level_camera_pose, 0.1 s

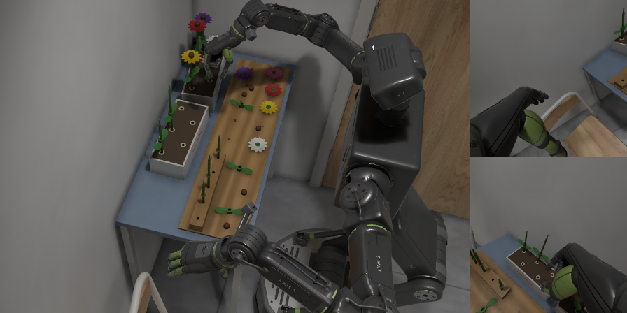R 6 1196 1221, -3 95 -32, -100 -3 -1, 10, tips 15 29 124, 15 65 126, 6 43 74, -10 40 66, -22 39 60. L -20 1182 568, 0 100 0, 97 0 -25, 96, tips 15 12 123, 21 -106 124, 4 -106 125, -13 -107 122, -28 -104 102. Base. Camera 2254, 4 80 60, 100 -5 0
R502799555497595468400497499010t500500500i500500500m500500500r500500500l500500500 L495796392500600500597500475096t500500500i500500500m500500500r500500500l500500500 B500500500

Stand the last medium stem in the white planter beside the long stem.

R507807546497594466400498505010t500500501i500501500r500500499l500500499
